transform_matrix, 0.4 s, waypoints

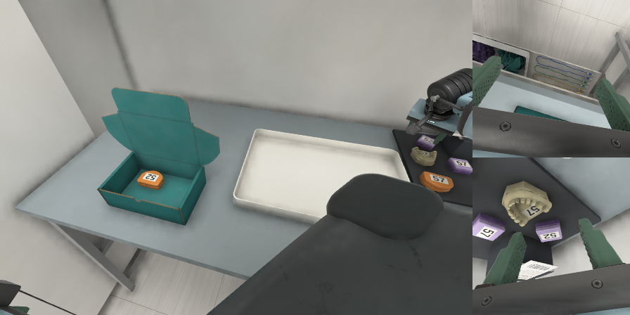R 237 -833 957, 3 -49 -87, 100 7 -1, 63. L 362 133 985, 1 -25 -97, 77 62 -15, 110. Base. Head -37 44. Camera 156 -50 1366, 58 -43 -69, -60 -80 0
right matrix: -0.065 0.998 0.026 0.237 0.866 0.069 -0.495 -0.833 -0.495 -0.010 -0.869 0.957; gripper: 0.063
left matrix: -0.635 0.773 0.012 0.362 0.746 0.617 -0.249 0.133 -0.200 -0.149 -0.968 0.985; gripper: 0.110
base: 0.000 0.000 0.000
head: -0.642 0.759

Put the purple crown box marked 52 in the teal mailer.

right matrix: -0.065 0.998 0.026 0.237 0.866 0.070 -0.495 -0.833 -0.495 -0.010 -0.869 0.957
left matrix: -0.635 0.772 0.012 0.362 0.746 0.618 -0.248 0.133 -0.199 -0.148 -0.969 0.985
base: -0.012 -0.049 0.001
head: -0.640 0.759
